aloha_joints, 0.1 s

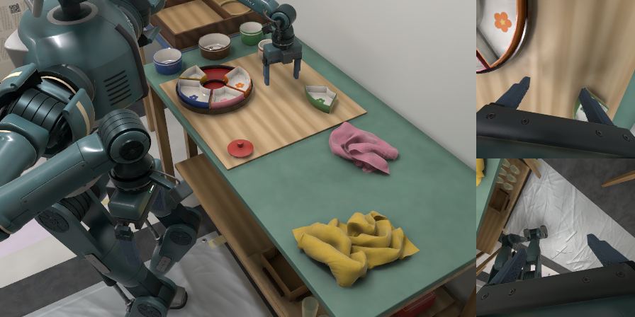R joints 152 88 -128 126 -74 108 -140, 304 -372 328, 0 0 -100, 0 -100 0, 110. L joints 78 81 -100 93 -93 68 135, 394 486 80, 0 -1 -100, 84 54 -1, 90. Torso joints 422. Base. Camera 598 -861 994, -19 71 -68, 97 23 -3
[1.359, 1.408, -1.741, 1.622, -1.618, 1.193, 2.360, 0.81, 2.661, 1.530, -2.235, 2.191, -1.284, 1.891, -2.449, 1.00, 0.422, 0.000, 0.000, 0.000]

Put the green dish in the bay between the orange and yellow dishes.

[1.404, 1.213, -1.769, 1.375, -1.550, 1.210, 2.386, 0.81, 2.661, 1.531, -2.235, 2.190, -1.285, 1.891, -2.450, 1.00, 0.422, 0.000, 0.000, 0.000]
